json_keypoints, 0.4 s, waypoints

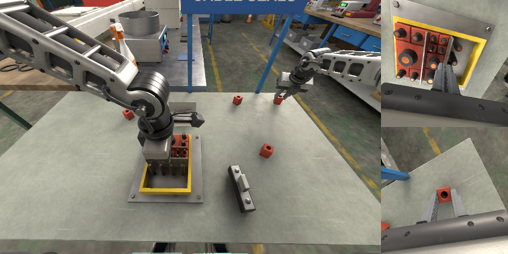R 642 -425 45, 36 -10 -93, -28 -96 0, 26. L 301 68 82, 0 0 -100, -100 1 0, 3. Base. Head 0 49. Camera 118 0 420, 66 0 -75, 0 -100 0
{"right": {"points": [598.7, -412.5, 156.6, 648.3, -402.3, 45.4, 635.4, -446.8, 45.2]}, "left": {"points": [301.0, 68.1, 202.1, 289.5, 68.1, 82.0, 313.0, 67.8, 82.1]}, "base": [0.0, 0.0, 0.000], "head": [0.001, 0.850]}

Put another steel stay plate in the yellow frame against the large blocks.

{"right": {"points": [600.2, -413.1, 157.6, 647.4, -405.8, 45.8, 636.3, -443.4, 45.5]}, "left": {"points": [300.2, 67.6, 203.0, 288.6, 68.4, 83.0, 312.2, 68.2, 83.0]}, "base": [-0.6, 0.1, 0.000]}
